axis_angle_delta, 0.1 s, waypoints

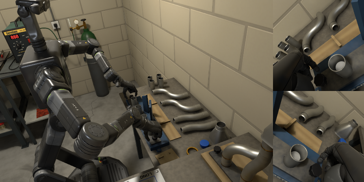R 413 -292 65, 0 0 -100, 100 0 0, 33, tips 15 14 124, 15 80 126, 6 43 74, -10 40 66, -21 39 60. L 414 145 65, 0 0 -100, -100 0 0, 33, tips 15 -14 124, 15 -80 125, 7 -43 74, -10 -40 66, -22 -40 59. Base. Camera 181 -1060 876, 19 82 -53, 94 -31 -13

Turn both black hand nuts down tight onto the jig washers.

right position: 0.0 0.0 0.0; gripper: 3.3; thumb: 0.0 0.0 0.0; index: 0.0 0.1 0.0; middle: 0.0 0.0 0.0; ring: 0.0 0.0 0.0; little: -0.1 0.1 -0.1
left position: -0.3 0.0 0.0; gripper: 3.3; thumb: 0.0 0.1 0.0; index: 0.0 -0.1 0.0; middle: 0.0 0.0 0.0; ring: 0.0 0.0 -0.1; little: 0.0 0.0 0.0
base: 0.0 0.0 0.0
